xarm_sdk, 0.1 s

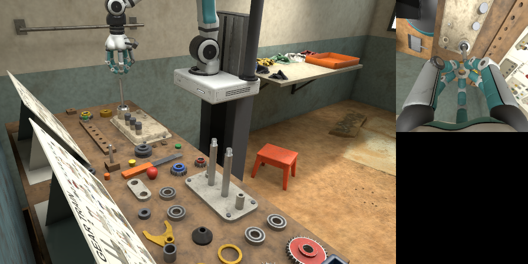R 440 -81 247, 0 0 -100, 84 -54 0, 26, tips 0 -21 146, 20 -7 146, 12 17 146, -13 17 146, -20 -7 146. Base. Camera 867 1093 572, -52 -72 -45, -82 57 4
arm.set_servo_cartesian([440.0, -80.6, 247.2, 180.0, 0.3, 57.3])
arm.set_gripper_position(140)
arm.move_thumb(0.0, -21.1, 145.9)
arm.move_index(19.9, -6.6, 146.2)
arm.move_middle(12.3, 16.7, 146.1)
arm.move_ring(-12.5, 17.2, 146.2)
arm.move_little(-19.8, -6.9, 145.7)
base.move(0.0, 0.0, 0.0)

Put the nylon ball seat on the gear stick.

arm.set_servo_cartesian([444.5, -71.0, 234.5, 179.8, -0.1, 61.3])
arm.set_gripper_position(62)
arm.move_thumb(0.0, -11.7, 141.6)
arm.move_index(5.0, -2.4, 138.6)
arm.move_middle(3.6, 5.4, 138.8)
arm.move_ring(-3.0, 5.3, 138.6)
arm.move_little(-6.9, -1.9, 138.2)
base.move(0.0, -0.1, 0.0)
